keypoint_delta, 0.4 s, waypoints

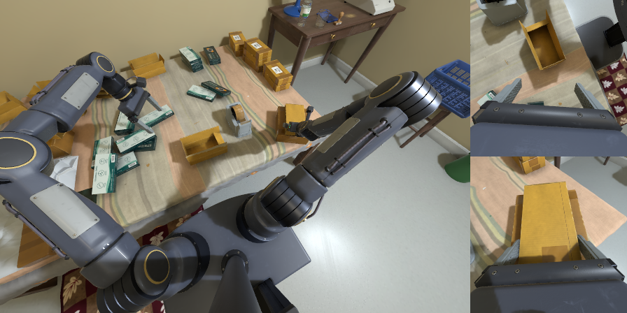R 332 676 561, 9 71 70, 99 0 -13, 110. L -329 488 440, 34 94 -2, -7 0 -100, 110. Camera 767, 0 88 48, 100 0 0

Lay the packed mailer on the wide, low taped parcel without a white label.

R501458500499499499499500499 L500500500500500500500500500
